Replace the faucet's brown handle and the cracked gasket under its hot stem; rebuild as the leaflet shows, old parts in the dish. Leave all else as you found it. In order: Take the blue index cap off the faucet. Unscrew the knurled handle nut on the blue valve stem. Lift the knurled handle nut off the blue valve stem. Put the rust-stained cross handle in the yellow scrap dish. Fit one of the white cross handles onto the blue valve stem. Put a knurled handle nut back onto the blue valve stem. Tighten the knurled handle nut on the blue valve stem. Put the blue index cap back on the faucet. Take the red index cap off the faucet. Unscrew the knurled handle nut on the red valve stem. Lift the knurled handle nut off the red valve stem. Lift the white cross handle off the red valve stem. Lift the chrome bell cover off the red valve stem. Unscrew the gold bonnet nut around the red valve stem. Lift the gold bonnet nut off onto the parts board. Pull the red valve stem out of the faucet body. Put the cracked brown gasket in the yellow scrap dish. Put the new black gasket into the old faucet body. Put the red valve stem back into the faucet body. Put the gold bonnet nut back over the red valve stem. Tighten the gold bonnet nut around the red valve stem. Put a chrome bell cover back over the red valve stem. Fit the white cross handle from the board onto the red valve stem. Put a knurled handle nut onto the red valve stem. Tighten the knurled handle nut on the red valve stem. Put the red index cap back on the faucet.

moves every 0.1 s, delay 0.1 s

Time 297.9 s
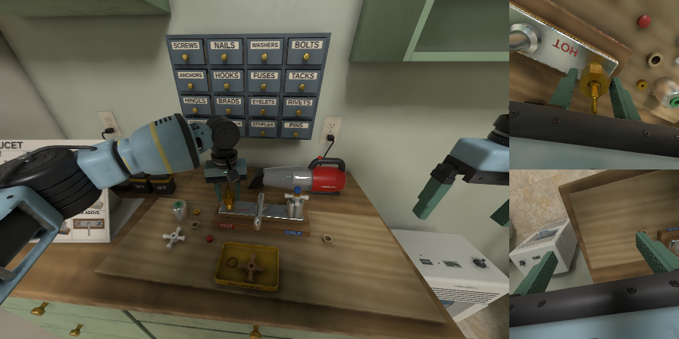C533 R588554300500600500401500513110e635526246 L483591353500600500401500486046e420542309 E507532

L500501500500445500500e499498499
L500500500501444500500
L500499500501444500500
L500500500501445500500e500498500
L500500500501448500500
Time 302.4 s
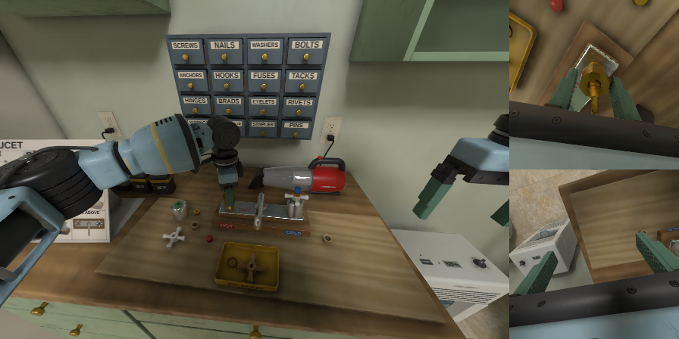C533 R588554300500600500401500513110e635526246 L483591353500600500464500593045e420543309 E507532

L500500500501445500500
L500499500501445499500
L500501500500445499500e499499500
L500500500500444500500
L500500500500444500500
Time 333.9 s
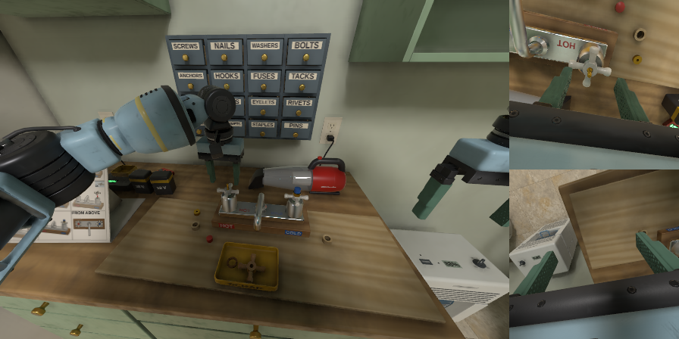C533 R588554300500600500401500513110e635526247 L480572353500600501401500514053e420535309 E507532

L457502505
L456522506
L463534505
L471543504499500500500e477518493
L478547503
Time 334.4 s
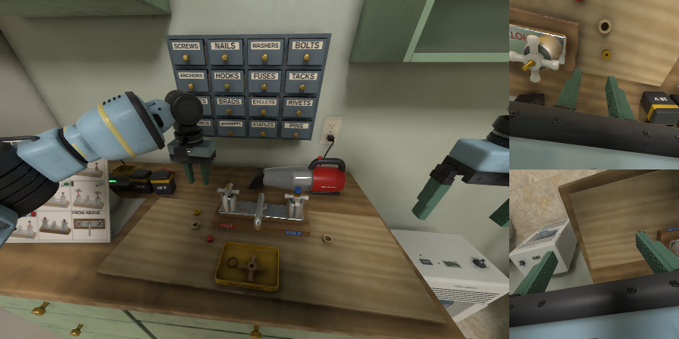C533 R588554300500600500401500513110e636527246 L460579356500600501401500514034e407538305 E507532

L485550502
L490549502500499500500
L494540501
L498529500
L499516500
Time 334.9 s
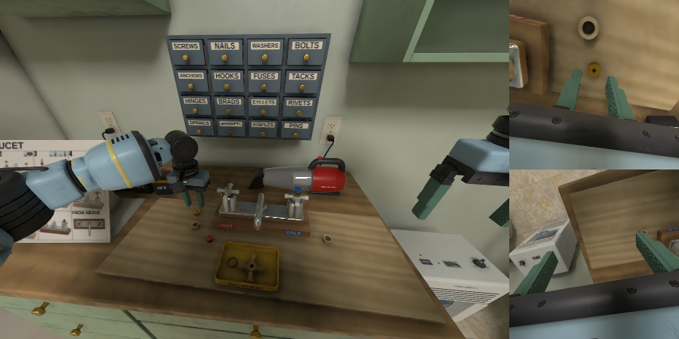C533 R588554300500600500401500513110e636527246 L453603357500600500401500513034e400549302 E507532

L500505500
hold
hold
L500504500
L500509500
L500511500
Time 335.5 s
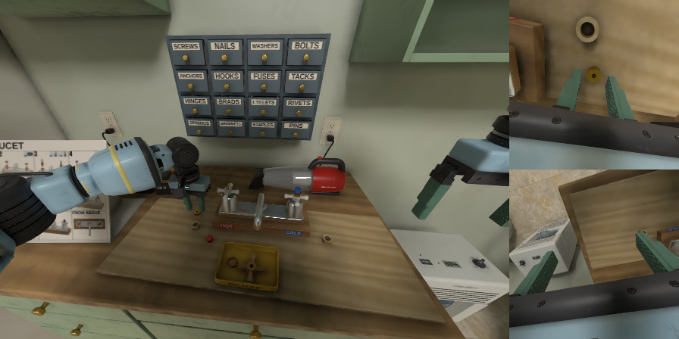C533 R588554300500600500401500513110e635527247 L453607357500600500401500513034e400551302 E507532

L500509500
L500505500
hold
hold
L500500500500500500466
hold
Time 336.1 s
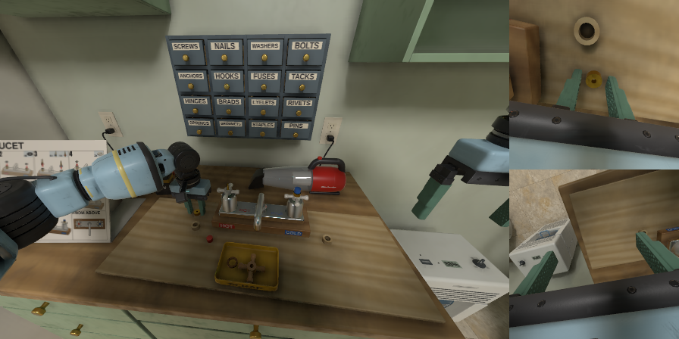C533 R588554300500600500401500513110e635527247 L453610357500600500401500513034e400553302 E507532

hold
hold
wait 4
L500497500
L500493500500499500500
L501486500500493500500e500490500
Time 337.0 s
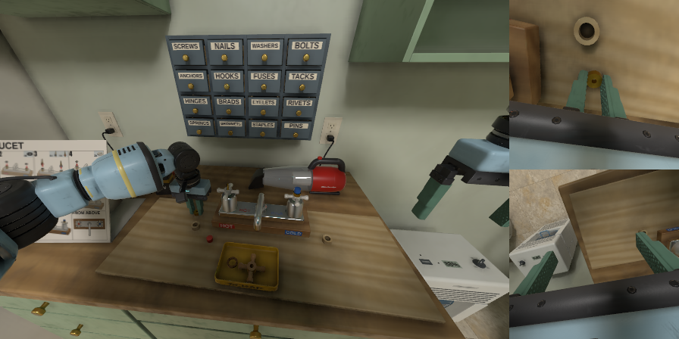C533 R588554300500600500401500513110e635527246 L453610357500600500401500513020e400553302 E507532

L501480500500486500500
L503474500500483500500
L504471499500482500500
L506468499501482500500
L508469499500483500500
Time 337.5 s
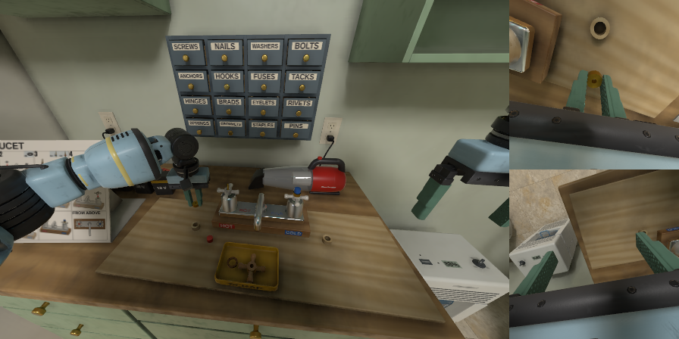C533 R588554300500600500401500513110e636527247 L454600357500600500400500493020e401547303 E507532

L511470499500483500500
L513471499500482500500e511483504
L516472499500482500500
L517474498500483500500
L520476498500483500500
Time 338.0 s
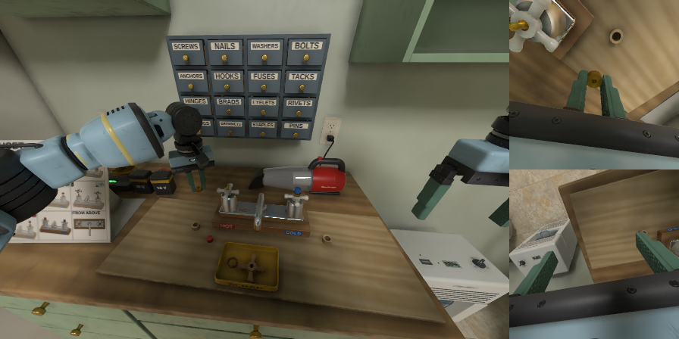C533 R588554300500600500401500513110e636527247 L460582356500600500410500457020e406539304 E507532

L523478498500482500500
L526482498501482500500
L527486497501483500500
L526490497500483500500
L523495497500483499500
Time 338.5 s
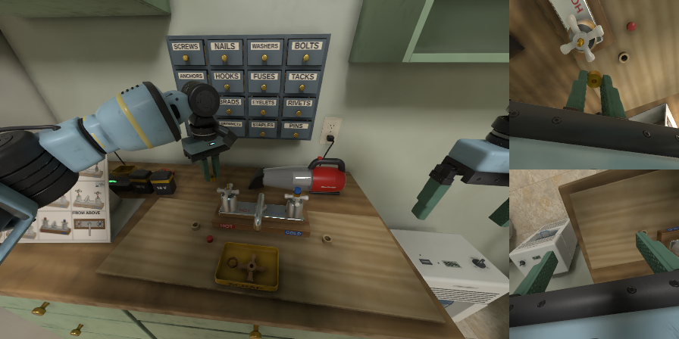C533 R588554300500600500401500513110e635527247 L473571355499600500429500430020e416534307 E507532

L516502498500482499500e510497502
L510506499500483500500
L505505500500490500500
hold
hold
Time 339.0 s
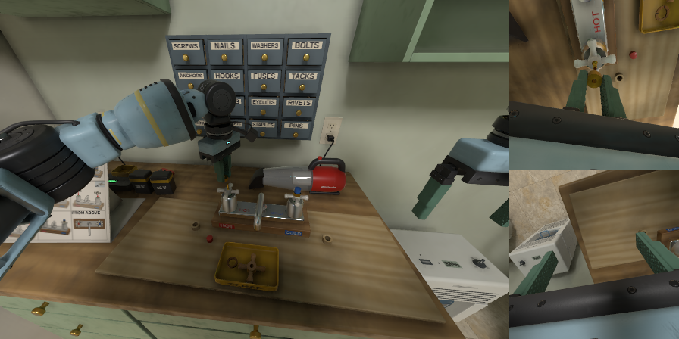C533 R588554300500600500401500513110e635526246 L481572354500600500451500413020e422533308 E507532

hold
L501502499500494500500
L502503499501489500500
L503503499501487500500
L503503498500487500500
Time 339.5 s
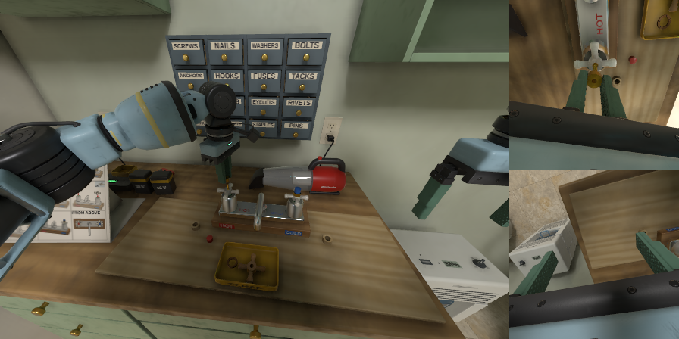C533 R588554300500600500401500513110e635526246 L481572354500600500459500409020e422533308 E507532

L503503498500487500500
L502503499500488500500
L501501500500492500500
hold
hold
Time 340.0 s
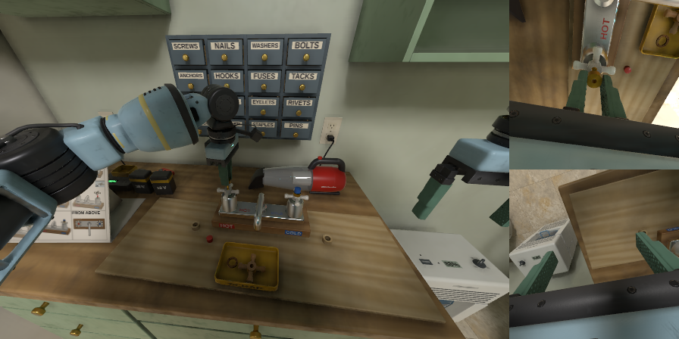C533 R588554300500600500401500513110e635526246 L482574353500600500480500402020e422534309 E507532

L500500500
hold
L500502500
L500504500
L500505500
L500505500
L500505500
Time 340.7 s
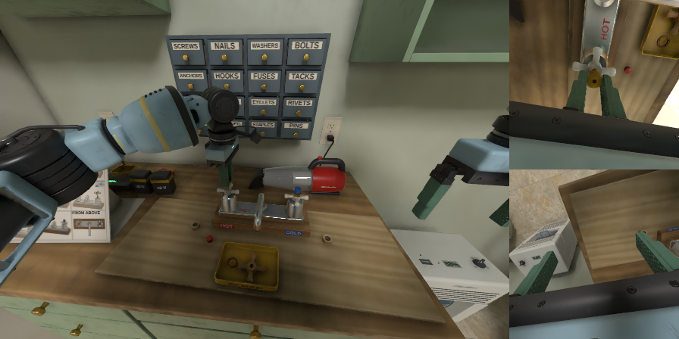C533 R588554300500600500401500513110e635526247 L482575353500600500479500402020e422534309 E507532

L500505500
L500505500
L500506500
L499506500
L499505500
